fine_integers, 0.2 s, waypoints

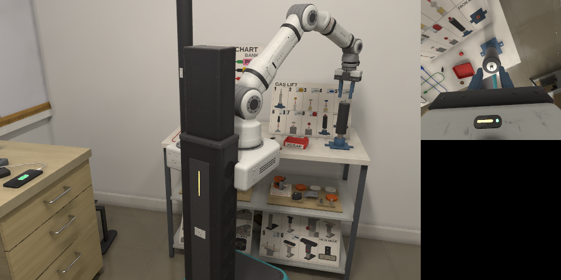R 660 -205 257, 0 1 -100, -2 -100 -1, 36. Base. Camera -992 -608 606, 76 55 -34, 58 -81 0
65989,-20491,25675,-31332,296,22,3619,0,0,0

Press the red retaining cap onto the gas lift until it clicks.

65963,-18243,27245,-31320,285,31,3619,3,0,4
